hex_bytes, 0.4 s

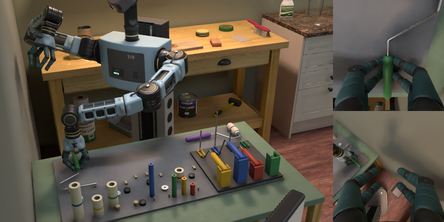R -547 609 1599, -26 85 -46, -87 0 50, 37, tips 19 -27 131, 19 27 131, -19 27 131, -19 -27 131. L -372 926 1321, -1 100 -1, -95 -2 -32, 16, tips 18 15 130, 19 -17 130, -19 -18 131, -19 15 130. Base. Camera 950, -1 46 89, 100 1 0

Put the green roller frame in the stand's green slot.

800800800800800800AAC8008008008008008008008008008008008007FE80769C800800800FBB8008108078007F180C800800800800800800800800800
